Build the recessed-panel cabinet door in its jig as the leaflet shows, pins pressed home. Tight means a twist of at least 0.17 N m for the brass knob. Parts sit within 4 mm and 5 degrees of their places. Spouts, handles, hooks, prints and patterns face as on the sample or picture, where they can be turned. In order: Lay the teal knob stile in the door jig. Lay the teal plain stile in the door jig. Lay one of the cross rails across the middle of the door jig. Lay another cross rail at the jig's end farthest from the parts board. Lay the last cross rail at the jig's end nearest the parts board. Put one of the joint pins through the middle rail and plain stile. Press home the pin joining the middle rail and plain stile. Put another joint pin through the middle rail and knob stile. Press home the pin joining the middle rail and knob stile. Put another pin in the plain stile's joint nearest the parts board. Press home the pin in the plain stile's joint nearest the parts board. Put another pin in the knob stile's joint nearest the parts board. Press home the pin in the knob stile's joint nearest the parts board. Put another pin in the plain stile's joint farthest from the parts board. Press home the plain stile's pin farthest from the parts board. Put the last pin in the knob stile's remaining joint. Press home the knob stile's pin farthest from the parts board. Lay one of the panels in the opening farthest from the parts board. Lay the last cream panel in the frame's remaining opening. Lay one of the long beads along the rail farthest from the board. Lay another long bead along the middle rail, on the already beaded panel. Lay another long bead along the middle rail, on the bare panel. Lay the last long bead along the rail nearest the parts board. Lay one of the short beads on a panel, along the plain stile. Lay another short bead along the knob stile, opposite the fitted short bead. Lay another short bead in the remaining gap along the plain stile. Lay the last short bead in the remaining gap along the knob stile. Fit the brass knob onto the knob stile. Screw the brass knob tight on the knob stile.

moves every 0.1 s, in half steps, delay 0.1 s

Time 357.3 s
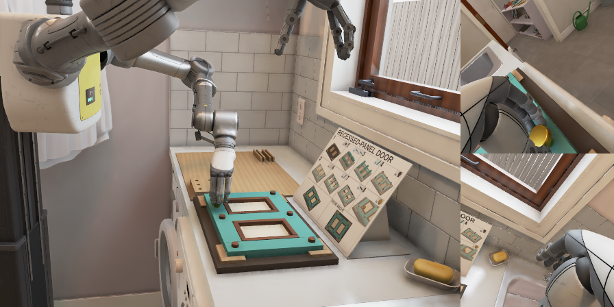C516 R543506459500600500600500495103t509490633i525612635m507613635r489613631e469494400 L500619545501600501510499600025t515470634i525429636m507428636r488435632e476535646

L500498500501598503500t501488497i499508498
L499498497499606502500t501488497
L499498497501610503500t501488497e546510398
L497498497502612501500t501488497
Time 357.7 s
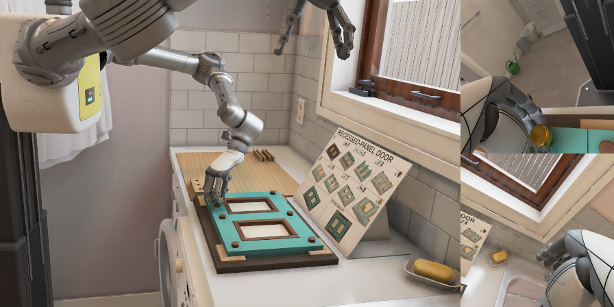C516 R543506459500600500600500495103t509490633i525612635m507613635r489613631e469494400 L500619545501600500574499568025t515470634i525429636m507428636r488435632e486533631

L498498495502612501500
L498498495502612501500e529498397
L495498496503612499500
L495498496503612499500
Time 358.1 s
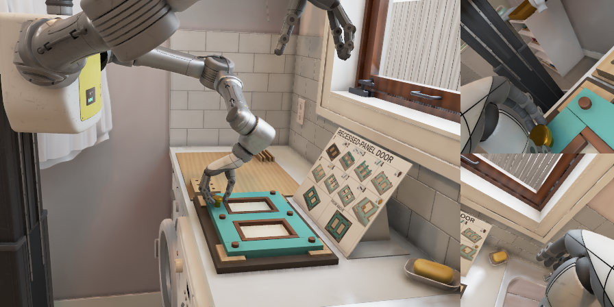C516 R543506459500600500600500495103t509490633i525612635m507613635r489613631e469494400 L501619545500600499600500491025t515470634i526429636m507428636r488435632e493533611

L495498496503612499500e512484429
L495498496503612499500
L495498498503606499500
L495496498501570498500
